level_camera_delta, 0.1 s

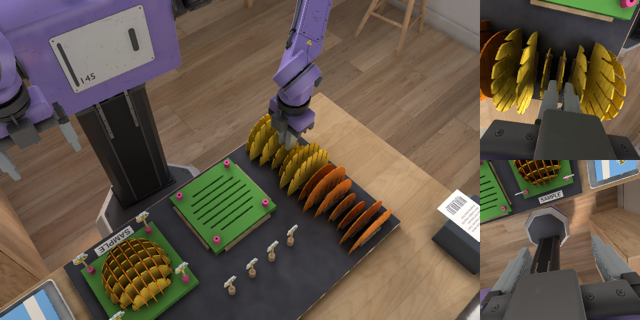R -336 545 387, 0 100 0, -83 0 -56, 94. L 105 750 571, 0 100 0, -64 0 77, 12. Base. Camera 847, -1 82 57, 100 1 0

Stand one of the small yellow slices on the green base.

R500500500 L500506500500500500500 B500500500
